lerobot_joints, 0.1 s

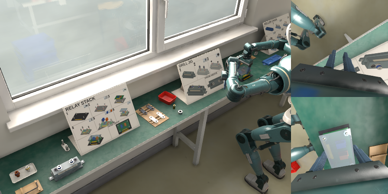R joints 84 24 -86 97 -96 92 -19, 451 -57 57, 1 1 -100, 100 1 1, 81. L joints 114 84 -103 134 100 -96 4, 304 320 130, 0 0 -100, 72 69 0, 24. Torso joints 270. Base. Camera -602 1675 1229, 64 -46 -61, -58 -81 0
{"right_j1.pos": 83.8, "right_j2.pos": 24.4, "right_j3.pos": -85.9, "right_j4.pos": 96.9, "right_j5.pos": -95.7, "right_j6.pos": 91.5, "right_j7.pos": -18.6, "right_grip.pos": 73, "left_j1.pos": 114.4, "left_j2.pos": 84.4, "left_j3.pos": -103.2, "left_j4.pos": 134.0, "left_j5.pos": 99.5, "left_j6.pos": -96.3, "left_j7.pos": 3.7, "left_grip.pos": 22, "t1.pos": 270.4, "forward.pos": 0.0, "left.pos": 0.0, "turn_left.pos": 0.0}

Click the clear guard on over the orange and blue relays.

{"right_j1.pos": 83.9, "right_j2.pos": 24.4, "right_j3.pos": -85.7, "right_j4.pos": 96.7, "right_j5.pos": -95.4, "right_j6.pos": 91.8, "right_j7.pos": -18.8, "right_grip.pos": 84, "left_j1.pos": 114.4, "left_j2.pos": 84.4, "left_j3.pos": -103.2, "left_j4.pos": 134.0, "left_j5.pos": 99.5, "left_j6.pos": -96.2, "left_j7.pos": 3.7, "left_grip.pos": 22, "t1.pos": 270.5, "forward.pos": 0.0, "left.pos": -0.2, "turn_left.pos": 0.0}
